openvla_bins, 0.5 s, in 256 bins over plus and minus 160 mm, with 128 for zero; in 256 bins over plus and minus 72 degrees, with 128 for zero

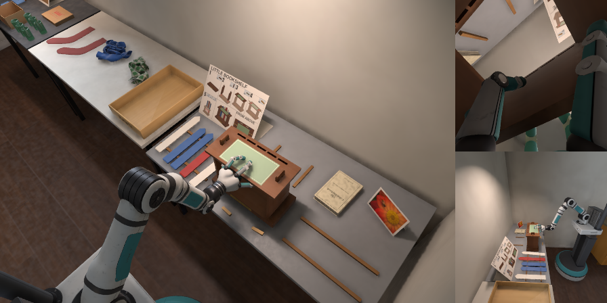R 75 56 1326, 67 -55 49, -1 -67 -74, 40, tips 0 -28 146, 113 -36 129, 17 23 147, -17 23 147, -108 -36 133. Base. Camera 1365, -9 -60 -79

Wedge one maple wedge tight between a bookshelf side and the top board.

83 167 97 107 115 140 66 128 128 128 128 128 127 128 128 128 128 128 128 129 128 129 128 128 128
